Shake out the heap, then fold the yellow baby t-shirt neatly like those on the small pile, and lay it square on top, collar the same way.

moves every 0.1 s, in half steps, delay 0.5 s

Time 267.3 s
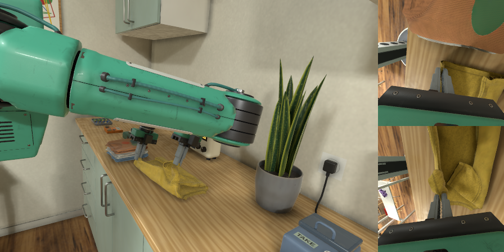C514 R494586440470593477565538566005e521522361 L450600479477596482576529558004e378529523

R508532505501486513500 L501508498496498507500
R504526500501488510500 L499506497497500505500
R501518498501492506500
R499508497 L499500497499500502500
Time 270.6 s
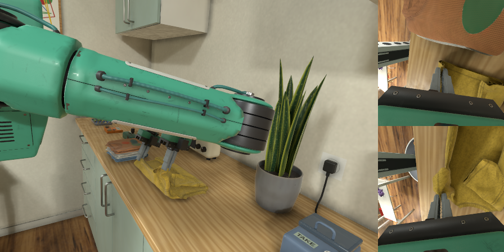C514 R485587430471593478563535569005e523522352 L452601480465590473570544556004e383531521

R522536514495492516500 L504502500497500505500
R517532511495494511500 L503502499497500505500
R510524506496496510500 L503502499498500503500
R506516502498498506500 L501502498499500502500
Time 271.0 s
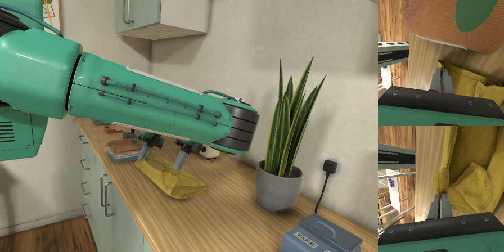C514 R493591436459585468548550572005e519526361 L453602481463588470569548555004e385532521

R501508498501498503500 L499498497499500502500
R499500497 L499498497
hold
hold
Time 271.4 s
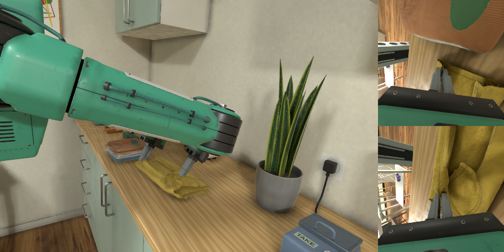C514 R498598439451578462536558573005e513531370 L454603482460586468567551553004e387532520

R502498501 L501498498
R503500502 L503498499
R505500503 L503498499
R506500502499502497500 L503498499500502500500
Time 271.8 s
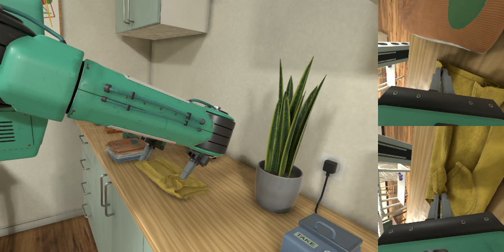C514 R499600440449576461533560573005e511533373 L454603482459585467567553553004e388533519

Le513494499
R499498497500500500500
hold
hold
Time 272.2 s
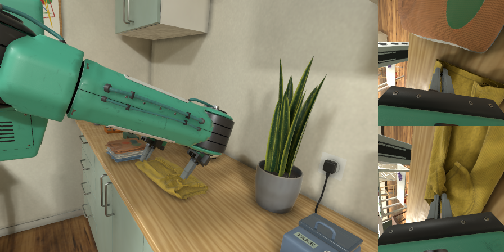C514 R500601441449576461533560573005e511533374 L454603482459585467567553553004e388533519

hold
hold
R499500497500500500515 L499498497502500501516
hold
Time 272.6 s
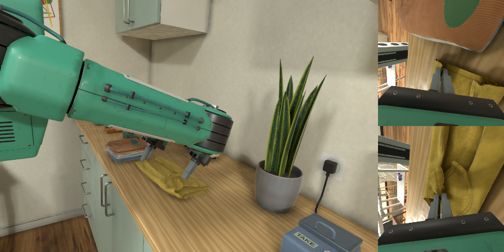C514 R500601441449577461534560572005e510532374 L455603482458585468567553552004e389532519

hold
hold
hold
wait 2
R506490502501500498503 L503492502
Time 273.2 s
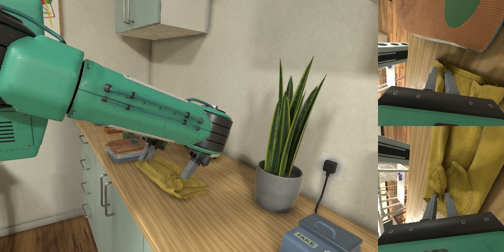C514 R500601441449577460534560572020e510533375 L455603482458585468567553552020e390532519

R512480508504500498508 L508484505500498500508
R519470512504500498500 L514474509
R520466510505500496500 L517468511498500499500
R514464504509496494500 L520464513499502497500
R504466493511494490500 L521466511500504496500
R501468484515492491500 L521466508500508493500
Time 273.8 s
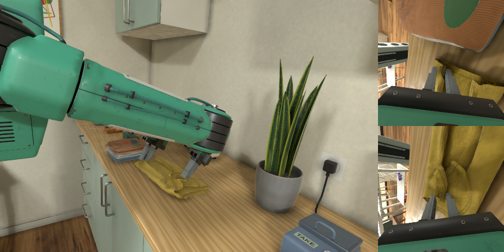C514 R501600442450577461535559573028e510532375 L455602483458585468567553553020e390532519

R502468478518488490500 L519468507499512490500
R504470474520484491500 L517470506499516487500
R503472473521482490500 L516472505498520485500
R502474471521480490500 L517474506499522483500
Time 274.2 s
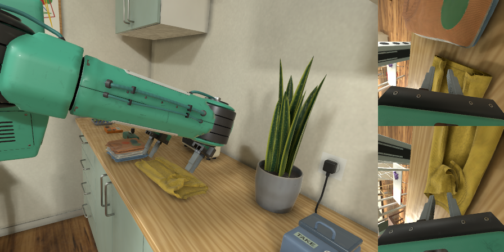C514 R505593444453581464535555576028e512528375 L459596486459585468567552552028e391529519

R502476468521478490500 L517476506499522483500
R502480468521478490500 L516478505499524483500
R502484468518478490506 L516480505501524484506
R500490469515478491500 L518482505500524486500
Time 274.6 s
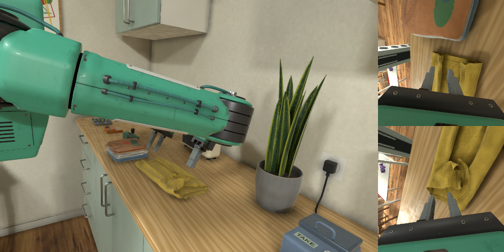C514 R505587440462588471531541586028e518523365 L463590488463588470576547544028e393527520

R499494471514478492500 L520484506499524487500
R497498475512478493500 L521486504500522488500e517490496
R496498473512480493500 L522486502500522488500e517488496
R493498474512480493500 L523486501499522487500e519490496
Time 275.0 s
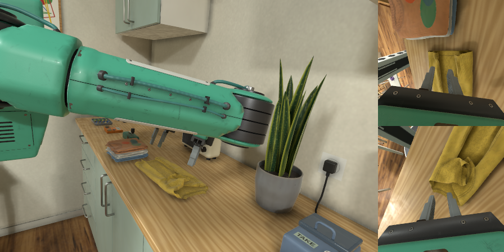C514 R506583434474594480519525595031e524520353 L467585490469592476588537530030e392524521

R492500471512478493500 L524486499498522489500
R489500472510478492500 L527486496499524490500
R488498471510478492500 L528488494499524490500
R486498470509478494500 L530490490499524490500
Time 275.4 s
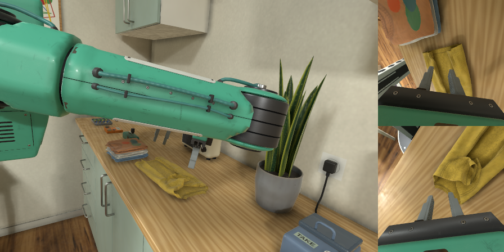C514 R506582429482597486505515599034e526518345 L472582491474595480595529514034e394522521

R486498470506478494500 L530490490499524490500
R486500470506478494500 L533490490499526490500
R483500470506478494500 L534490488499526490500
R483500468506476494500 L535490486501526491500
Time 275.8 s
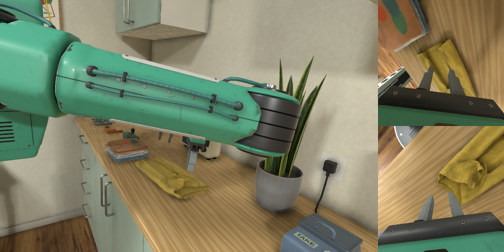C514 R504582423489599492489507599034e528517337 L477580491479596483598521497034e397521520

R480498468506476494500 L533492485500526493500
R481498471505478496500e502488478 L530494486500524493500
R483498475503482495500e502492482 L527496487500522493500
R487498480502486497500e500500486 L520498491499518494500
